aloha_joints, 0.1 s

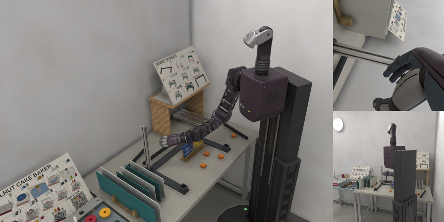R joints -1 23 -26 107 -49 -59 11, 479 -249 181, 39 -79 -47, 92 34 18, 36, tips 12 15 104, 18 64 105, 3 63 105, -11 64 102, -23 66 92. Torso joints 842. Base. Camera 848 1032 1157, -25 -83 -50, -94 33 -7
[-0.020, 0.401, -0.454, 1.864, -0.856, -1.036, 0.191, 0.44, 0.012, 0.015, 0.104, 0.018, 0.064, 0.105, 0.003, 0.063, 0.105, -0.011, 0.064, 0.102, -0.023, 0.066, 0.092, 0.842, 0.000, 0.000, 0.000]

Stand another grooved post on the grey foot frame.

[-0.117, 0.377, -0.407, 1.889, -1.009, -1.083, 0.392, 0.45, 0.012, 0.015, 0.104, 0.018, 0.064, 0.105, 0.003, 0.064, 0.105, -0.011, 0.063, 0.102, -0.023, 0.066, 0.091, 0.842, 0.000, 0.000, 0.000]
